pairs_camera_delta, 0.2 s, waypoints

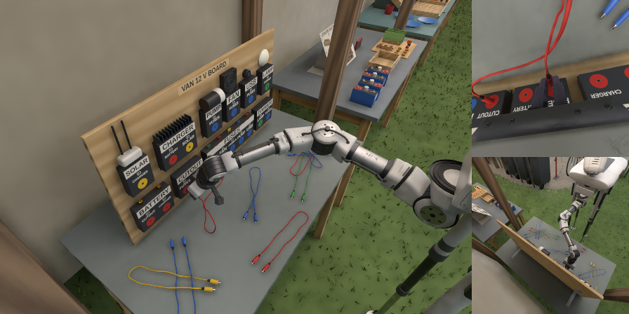R -152 135 1084, -39 44 81, -59 55 -58, 12. Base. Camera 946, -1 -73 -68

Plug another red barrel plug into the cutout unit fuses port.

position x=-9 y=-4 z=+4 rotation rx=+0.1 ry=-0.1 rz=+0.1 grip=-12 | base forward=+0 left=+0 turn_left=+0.0
